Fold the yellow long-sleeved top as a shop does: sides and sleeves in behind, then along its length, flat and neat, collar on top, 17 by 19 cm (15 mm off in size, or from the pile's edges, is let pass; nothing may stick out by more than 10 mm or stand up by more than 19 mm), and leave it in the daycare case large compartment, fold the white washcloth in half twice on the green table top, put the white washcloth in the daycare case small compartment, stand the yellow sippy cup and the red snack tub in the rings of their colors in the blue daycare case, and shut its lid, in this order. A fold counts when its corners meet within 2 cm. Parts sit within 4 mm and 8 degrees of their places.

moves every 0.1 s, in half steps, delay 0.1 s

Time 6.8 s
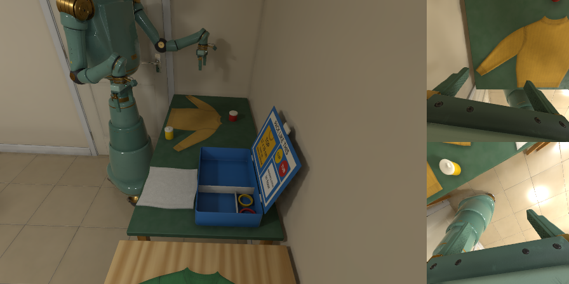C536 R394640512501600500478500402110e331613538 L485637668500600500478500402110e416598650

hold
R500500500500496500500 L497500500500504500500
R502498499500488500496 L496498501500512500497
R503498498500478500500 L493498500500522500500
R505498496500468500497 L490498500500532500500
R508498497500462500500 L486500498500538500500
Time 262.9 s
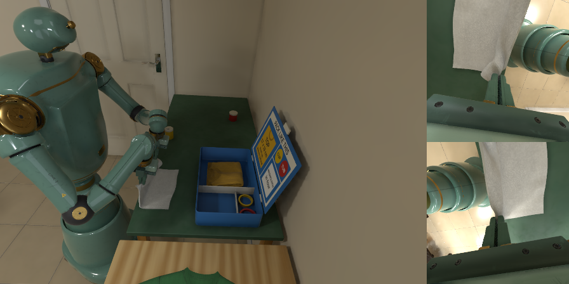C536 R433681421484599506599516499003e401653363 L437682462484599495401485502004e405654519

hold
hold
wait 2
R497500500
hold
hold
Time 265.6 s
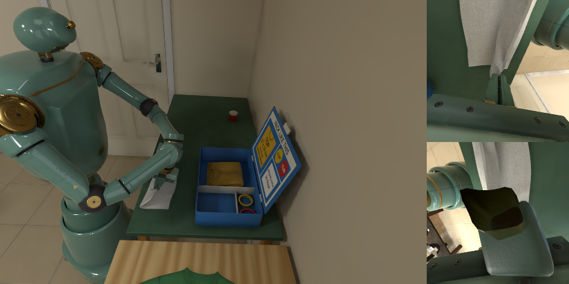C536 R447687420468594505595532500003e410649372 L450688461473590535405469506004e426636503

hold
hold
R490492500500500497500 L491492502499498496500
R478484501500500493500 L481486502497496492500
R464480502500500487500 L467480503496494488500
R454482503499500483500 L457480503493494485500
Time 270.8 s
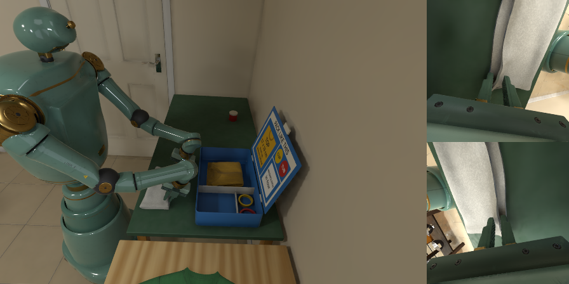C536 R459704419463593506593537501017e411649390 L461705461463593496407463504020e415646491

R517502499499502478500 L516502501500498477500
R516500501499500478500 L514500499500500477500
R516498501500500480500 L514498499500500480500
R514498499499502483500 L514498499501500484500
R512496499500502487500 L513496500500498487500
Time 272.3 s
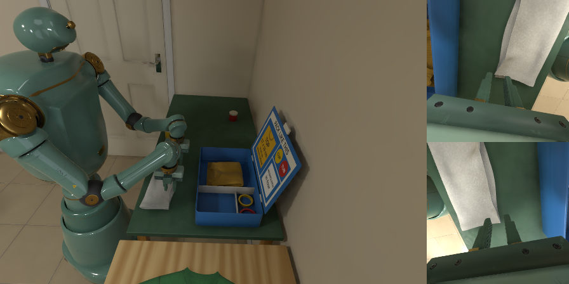C536 R463687419498600506600502499025e403656382 L465688461498600495400498502024e406655500

B500499500
B500492500
B500479500
B500466500
B499460500
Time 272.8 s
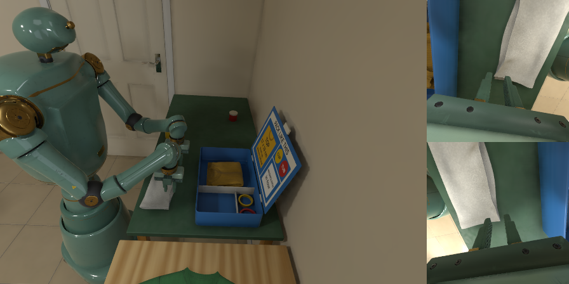C536 R463687414498600505600502499025e403655375 L465688456498600494400498502024e406655492

B499460500
R498498501 B500468500
B500481500
hold
hold
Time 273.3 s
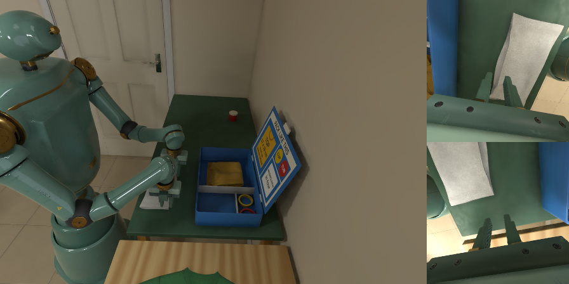C536 R462687397498600506600502499025e403656361 L464688440498600495400498502024e406654479

hold
hold
hold
hold
hold
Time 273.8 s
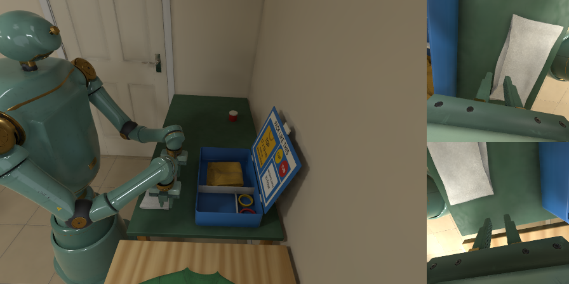C536 R462687398498600506600502499025e403655361 L464688440498600495400498502024e406654479

R500496493 L498498497500506500500
R498494484 L494496492502514499503
R498492474500500497500 L491494489504524499500
R497490470500500497503 L489492486504530499500
R497488467502500496500 L489492483504534499500
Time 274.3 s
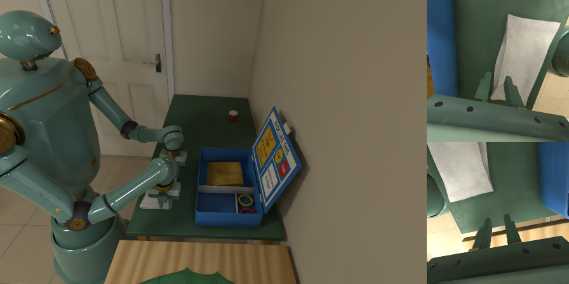C536 R462686394499600506600501499026e402656357 L463687439498600497401498514027e407654479

R498488464 L488494481503536498500
R496488465500500497500 L488494481503534498500
R496488468500500497500 L488494481504534499500
R496490468500500497500 L488496481504534499500
R496490468500500497503 L488498481504534499500
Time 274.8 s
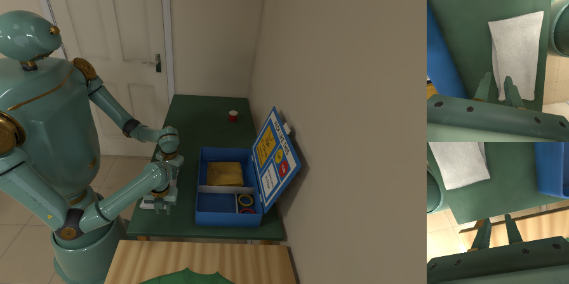C536 R461683386502600507600498499028e400656350 L460686434499600501410498544027e410652480

R496488468500500497500 L488498481504534499500
R495488471500500497500 L488500481503534500500e513490500
R495490471500500497500 L487502480504534502500
R494490472500500497504 L489502479504534502503
R494490472 L487502477502534503500
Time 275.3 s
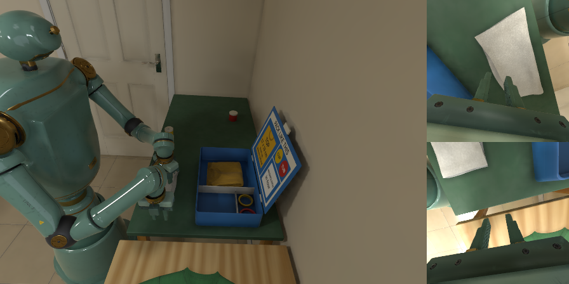C536 R460680378505600507600495499035e397656344 L457686429500600506428496569027e412649479

R495488474500502497500 L486504478502534503500
R496488472 L487506480502532503500
R495490474500500497503 L489506479504534502500
R495490474 L487508477504534502500
R494490472502500499500 L486508478504534502500e497500480
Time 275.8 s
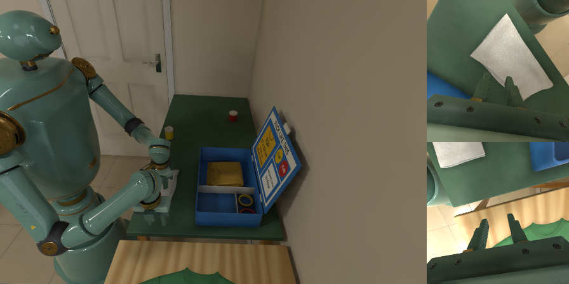C536 R459678371507599508600493498038e395655339 L455688423500600509452492588030e414648475

R495490474502500499500 L486510478502534503500
R494492472500500497504 L486512478502534503500
R494492472500500497500e487496477 L485518477504534502500
R492492473500500497500e487496477 L485522477505532504500e485506471
R493494475 L486528478504530505500
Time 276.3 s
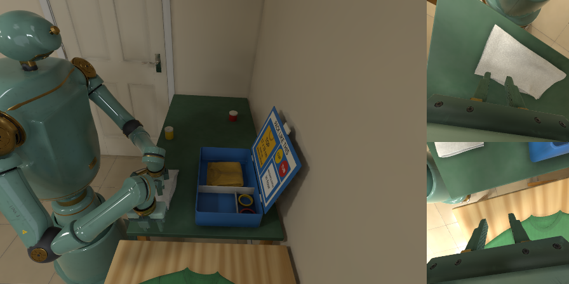C536 R458676363509599509600491498042e392654333 L451691417500599513482487597030e412648469

R496496478499500498503 L487530483502526503500
R497496482 L490526487501522502500
R496496488 L493520490501514502500
R496498495502500499500 L495510494501508502500
hold
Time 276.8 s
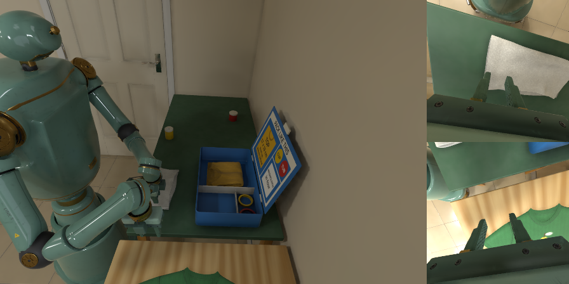C536 R457675358510599508599490498045e391654331 L448698413500599516501484599030e409649465

hold
hold
R500498500
hold
R500498500
R500498500
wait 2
L502510496502500499500
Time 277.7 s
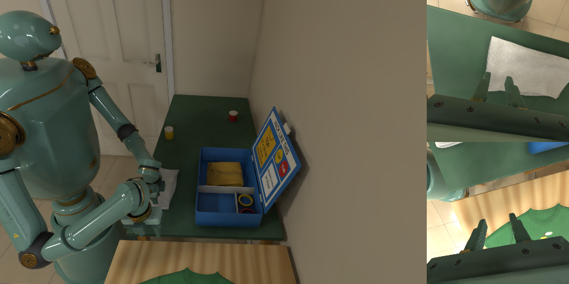C536 R457675358511599509599490498045e391654331 L448698413500599516502484599030e409650465

L505522491
L504530489503500500500
L501530492
L499526496
L499520498
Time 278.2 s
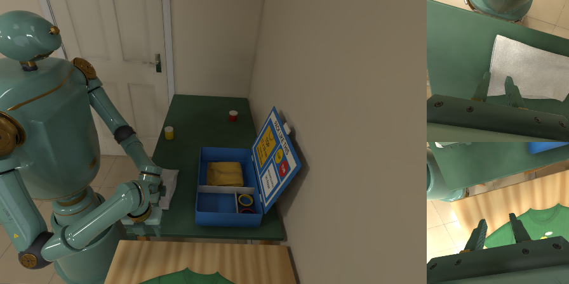C536 R457675358511599509599490498045e391654331 L449705411500598518502482598030e406650459

L500510500
hold
hold
hold
L498502501
L500504503
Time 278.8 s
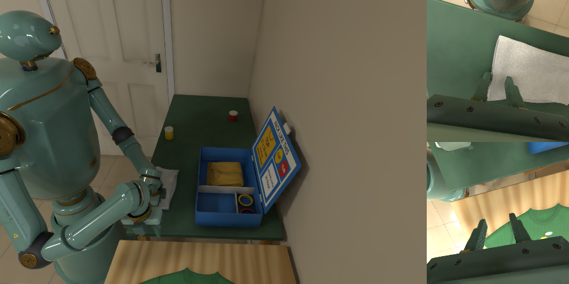C536 R457675358511599509599490498045e391654331 L449707411500598517502483598030e405650459

L500506503
L498508501
L498506501
hold
hold
L500504503500500500496
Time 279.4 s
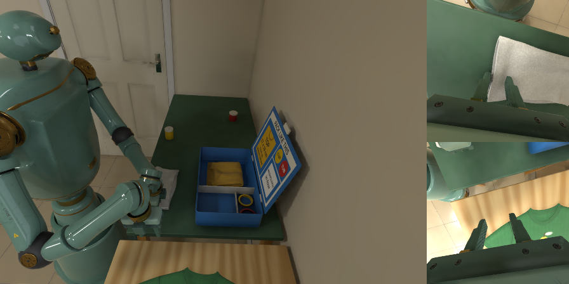C536 R457675358511599509599490498045e391654331 L449707411500599517502483598029e405650459

hold
L501504504500500500493
L499504506
L499504506500498500497
L499504506
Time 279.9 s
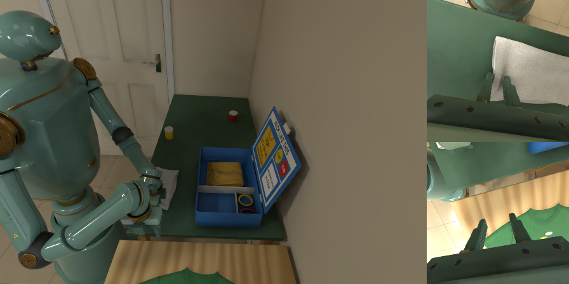C536 R457675358511599509599490498045e391654331 L449707411500599517501483599018e405651460

L499504506500500500495
L499504508
L499504508500500500496
hold
L499506506501500502496
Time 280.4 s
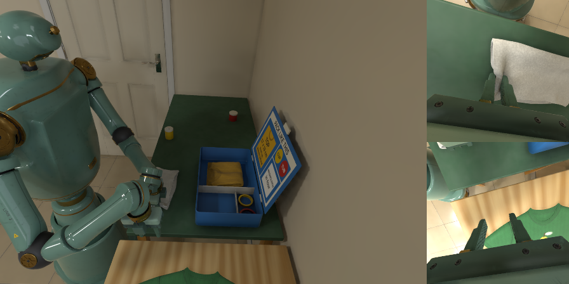C536 R457675358511599509599490498045e391654331 L449707412501599517501483599012e405651461

L500504507
L500504507
hold
L499504506502500499495
L499504508
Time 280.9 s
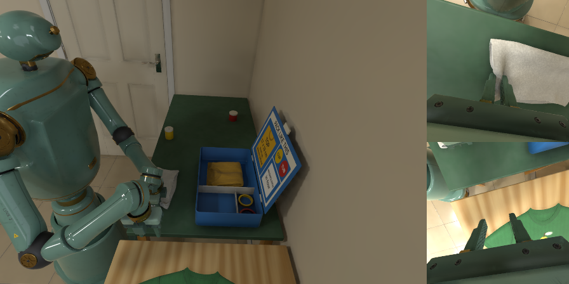C536 R457675358511599509599490498045e391654331 L449707413500598517502483598010e405651461

L499504508500500500495
L499504506500500500495
L500504503500498500495
L500506503
hold
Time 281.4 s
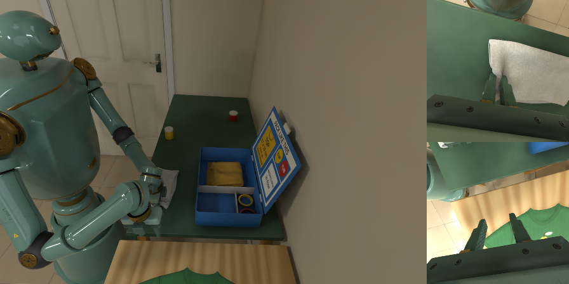C536 R457675358511599509599490498045e391654331 L449707414501598517501483598009e405651462

L500504503
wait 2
L499494506498500501500
L499484506496500501500
L500470510493500500500
L501460512490500500500e498508524
L502456519488500501500e499508528
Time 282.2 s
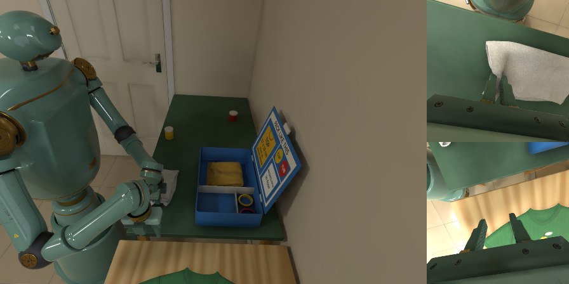C536 R457675358511599509599490498045e391654331 L450702416501599512501488599009e405653466

L501458522488500501500
L504464528488500501500
L503468530486500501500e491512535
L501474534484500502500e484516535
L501478537483500501500
